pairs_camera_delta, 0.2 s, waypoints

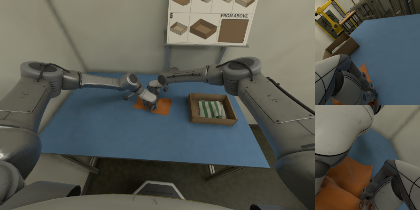R -32 -66 832, -4 63 77, -93 -31 20, 0, tips 16 35 132, 24 47 133, 5 42 130, -11 51 131. L -39 30 752, 5 62 78, -96 -18 21, 0, tips 17 -41 134, 24 -48 134, 6 -51 134, -11 -51 131. Base. Head 5 50. Camera 1413, 0 -64 -77

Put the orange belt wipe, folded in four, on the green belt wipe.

R: position x=-1 y=+1 z=+2 rotation rx=+0.1 ry=-0.3 rz=+0.1 thumb thumb_x=+3 thumb_y=+31 thumb_z=-14 index index_x=-4 index_y=-16 index_z=-9 middle middle_x=+0 middle_y=-2 middle_z=-1 ring ring_x=+0 ring_y=+2 ring_z=+0 | L: position x=+0 y=+2 z=+1 rotation rx=-0.3 ry=+0.0 rz=+0.0 thumb thumb_x=+4 thumb_y=-36 thumb_z=-19 index index_x=-6 index_y=+17 index_z=-9 middle middle_x=-1 middle_y=+11 middle_z=-6 ring ring_x=+0 ring_y=-1 ring_z=+0 | base forward=+0 left=+0 turn_left=+0.0
